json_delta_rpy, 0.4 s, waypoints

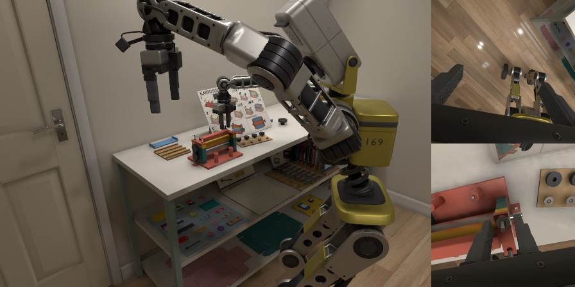R 483 -400 128, -1 0 -100, -59 -81 0, 31. L 458 316 442, 0 0 -100, 0 -100 0, 110. Base. Camera 157 985 622, 24 -89 -38, -97 -25 -5

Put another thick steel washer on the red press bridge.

{"right": {"position": {"x": -33.9, "y": -42.1, "z": 23.7}, "rotation": {"roll": -0.1, "pitch": 0.0, "yaw": -8.4}}, "left": {"position": {"x": -0.2, "y": 0.1, "z": 0.1}}}
